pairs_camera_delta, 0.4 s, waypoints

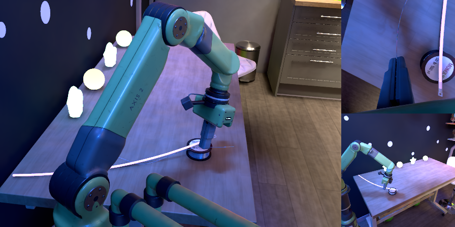R 87 97 953, -20 93 31, -57 -37 74, 0. Camera 1512, 4 -87 -50

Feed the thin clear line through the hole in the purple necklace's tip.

position x=-1 y=-15 z=+3 rotation rx=-5.0 ry=-10.6 rz=+0.7 grip=+1
